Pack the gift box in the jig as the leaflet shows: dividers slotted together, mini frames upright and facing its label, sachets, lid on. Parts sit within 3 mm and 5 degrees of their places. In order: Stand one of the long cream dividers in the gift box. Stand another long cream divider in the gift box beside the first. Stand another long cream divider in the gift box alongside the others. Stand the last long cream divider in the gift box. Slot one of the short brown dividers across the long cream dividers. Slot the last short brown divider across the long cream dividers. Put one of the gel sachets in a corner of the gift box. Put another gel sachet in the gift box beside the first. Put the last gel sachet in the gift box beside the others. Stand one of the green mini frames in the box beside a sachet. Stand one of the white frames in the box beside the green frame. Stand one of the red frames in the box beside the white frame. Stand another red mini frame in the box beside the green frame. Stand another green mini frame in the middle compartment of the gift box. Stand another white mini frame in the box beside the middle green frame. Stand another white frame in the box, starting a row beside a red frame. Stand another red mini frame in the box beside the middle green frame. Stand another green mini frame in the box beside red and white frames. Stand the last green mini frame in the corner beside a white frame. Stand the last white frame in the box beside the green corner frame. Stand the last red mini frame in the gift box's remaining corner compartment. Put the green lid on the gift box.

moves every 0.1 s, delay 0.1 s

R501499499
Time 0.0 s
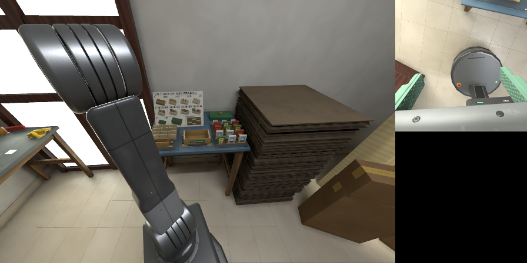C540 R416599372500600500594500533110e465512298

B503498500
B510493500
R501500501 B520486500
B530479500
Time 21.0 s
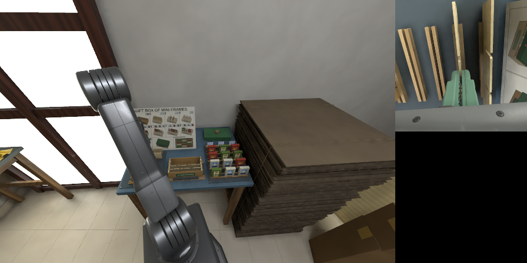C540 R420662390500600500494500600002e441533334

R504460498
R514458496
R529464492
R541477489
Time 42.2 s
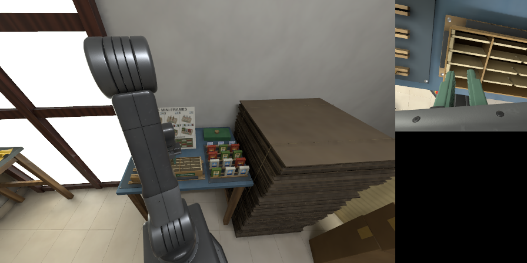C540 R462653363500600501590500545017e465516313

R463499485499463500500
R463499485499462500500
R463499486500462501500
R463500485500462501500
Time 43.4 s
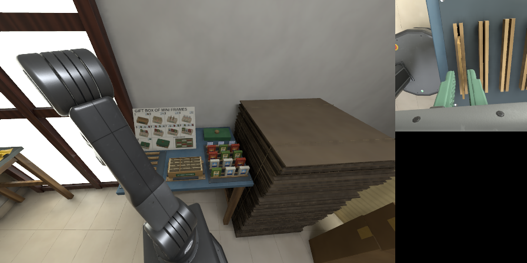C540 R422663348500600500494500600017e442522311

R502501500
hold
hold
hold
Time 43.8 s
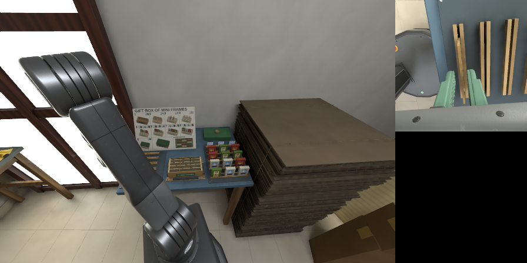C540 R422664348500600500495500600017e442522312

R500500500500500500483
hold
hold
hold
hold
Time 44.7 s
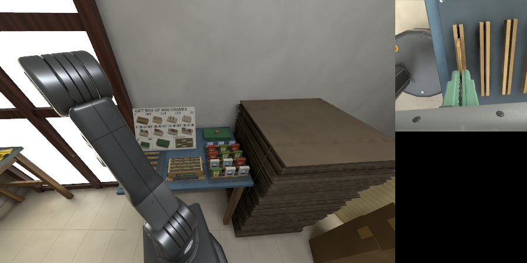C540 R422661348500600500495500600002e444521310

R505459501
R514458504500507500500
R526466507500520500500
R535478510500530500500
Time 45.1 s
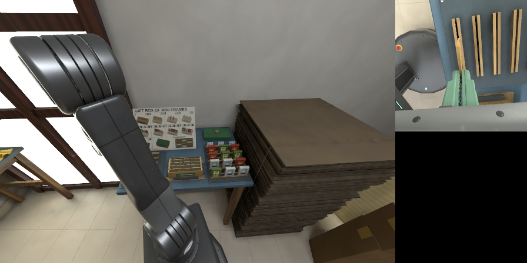C540 R428644350499600500508500600002e459514300

R541490513500535500500
R543498513500537499500
R544502513500538499500
R544502514500538499500
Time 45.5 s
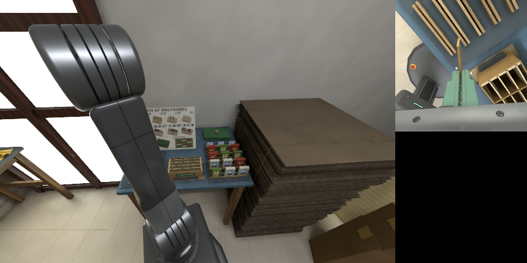C540 R445642355499600500559501581002e467512300

R544502513500537499500
R544502513500537499500
R544502513500538500500
R544502514500535500500
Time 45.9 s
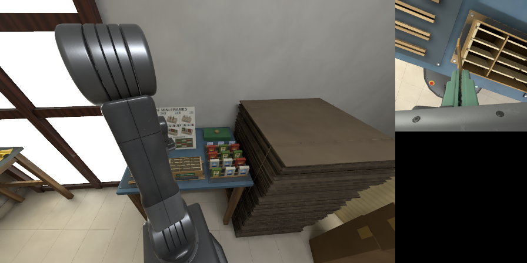C540 R464643361499600500593501536002e472512303

R544502514500529499500
R543502513500520499500
R539502511501510499500
R533503510
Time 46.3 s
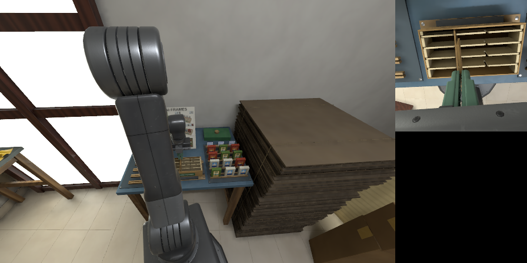C540 R483643366499600500600501505002e476513307

R526505508
R518507505500499499500
R509507503
R503505501
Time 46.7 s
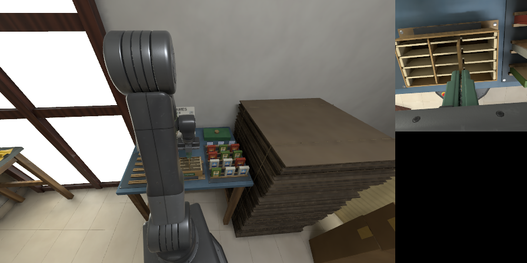C540 R491646368499600500600501506002e479515312

hold
hold
hold
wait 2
R500504500
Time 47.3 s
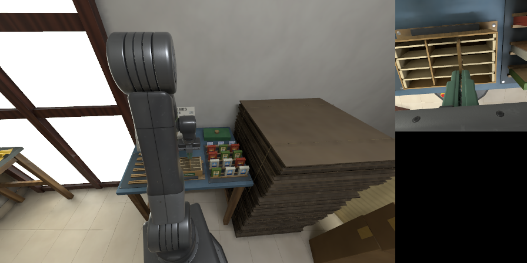C540 R491647368500600500600500506002e479515313

R500509500
R500513500
R500516499
R500520499
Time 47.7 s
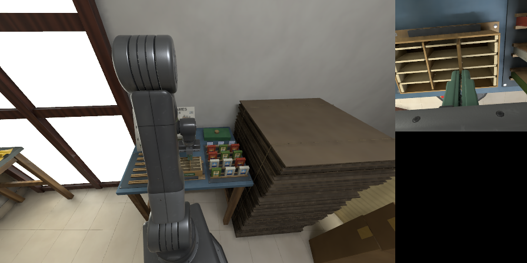C540 R491652369500600500600500506002e478517318

R499523499
R499519499
R500513500
R500506499
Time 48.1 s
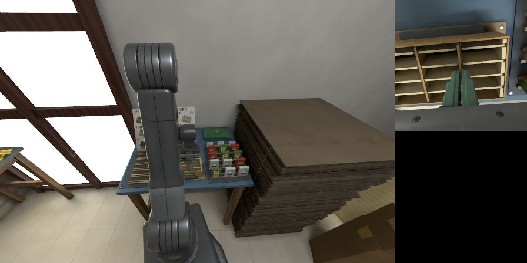C540 R491660369500600500600500506002e478520327

R500502499
hold
hold
R500499499500500500516
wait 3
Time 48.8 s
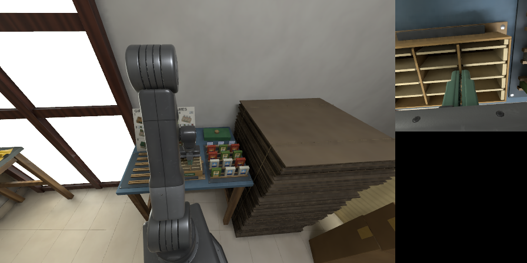C540 R491661369500600500600500506002e478520327

hold
hold
R500494500
R502485501
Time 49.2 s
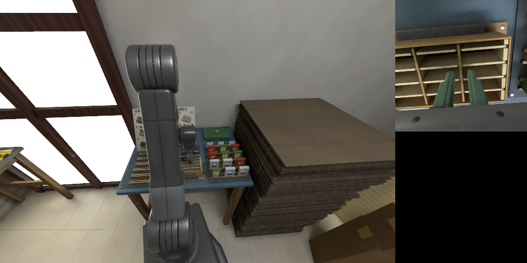C540 R491660369500600500600500506018e478520326

R506479506500508500500
R511479513500521500500
R516483519500531500500
R519490523500535500500
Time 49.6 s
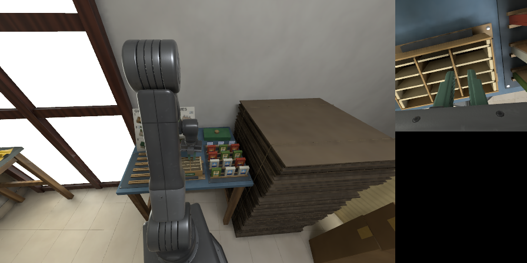C540 R496652374500600500598500479018e480518322

R521496525500536500500
R521499525500536500500
R521500525500537500500
R521501525500537500500
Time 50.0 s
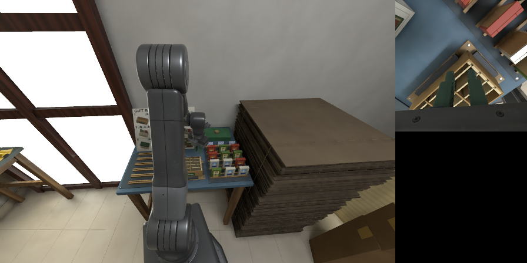C540 R505651385499600500572501430018e485521329

R521501524500536500500
R521501524500536499500
R521501525500534499500
R521501525500531500500
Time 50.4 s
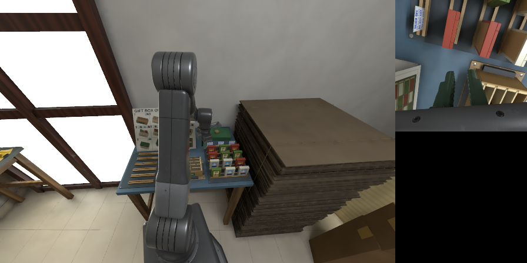C540 R515652396500600500526500403018e489526337

R521500525501522500500
R521500524501510500500
R518500520
R512500514500500499500
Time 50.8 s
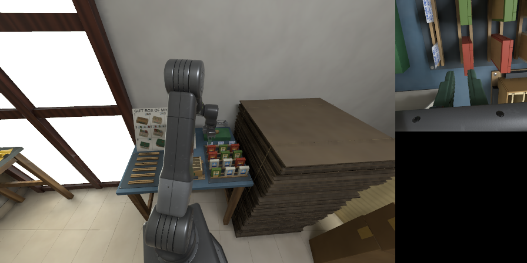C540 R524652406499600500506500400018e494531344

R506499507
hold
R500499499
hold
hold
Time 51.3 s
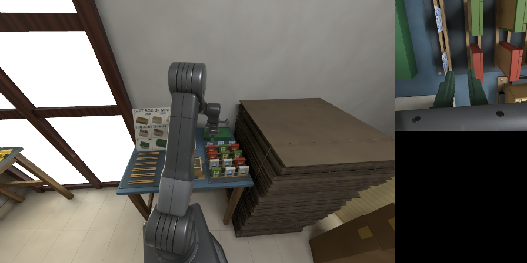C540 R525652408500600500506500400018e495533345

R499507507
R498515515
R497521518
R497523516500501500500
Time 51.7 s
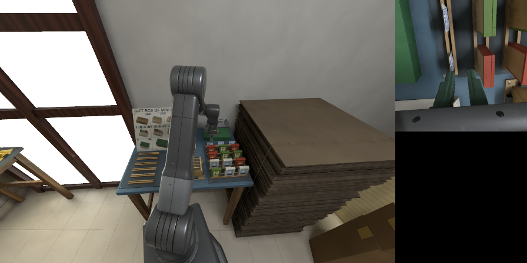C540 R525658414500600500506500400018e495538351

R498520509
R499513502
R500506499
hold
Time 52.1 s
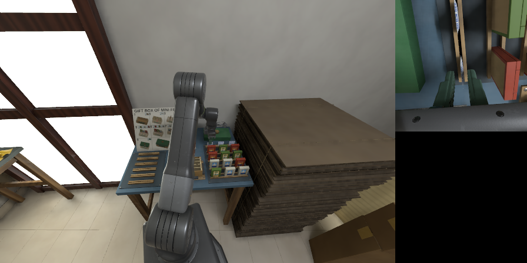C540 R525665416500600500505500400018e496542356

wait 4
R499498498
hold
hold
hold
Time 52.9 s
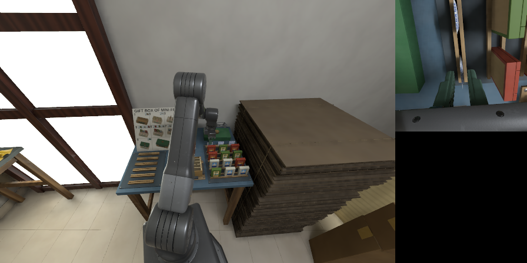C540 R525664416500600500505500400018e496542355

R499499499500500500482
hold
hold
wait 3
R500493499
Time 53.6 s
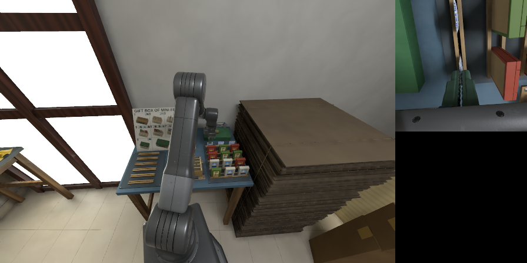C540 R525664416500600500505500400003e496542355

R500482499
R499468498
R497456497
R489453492
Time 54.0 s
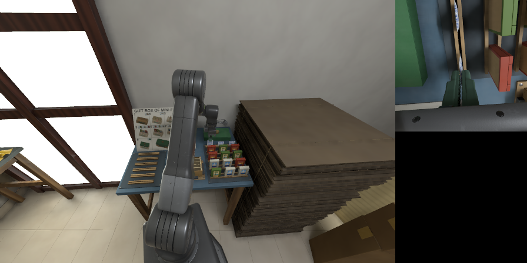C540 R524655416500600500505500400003e494536349

R476460483
R465474474
R458488470500499500500
R455498468
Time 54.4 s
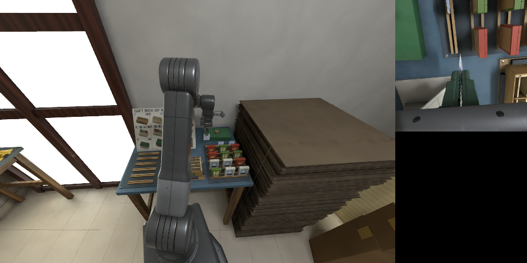C540 R513640408500600500505500400003e487526337

R454502468
R454502467
R454502467
R455502468
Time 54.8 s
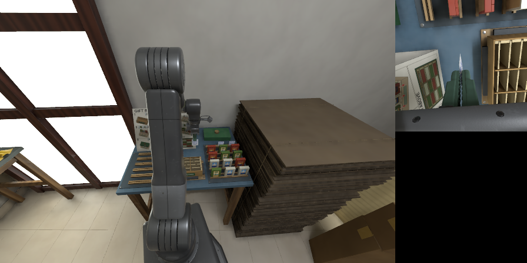C540 R493641395501600500506500400003e478520326

R455502468
R459502470
R464502474
R473501481
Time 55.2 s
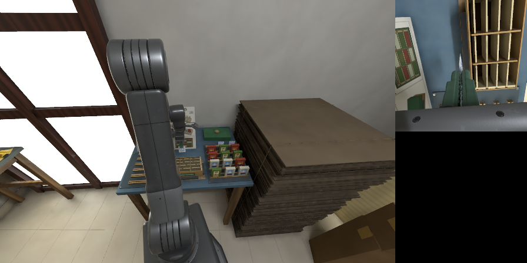C540 R474642383501600500506500400003e472517317

R482501487
R491500493
R497499497
hold
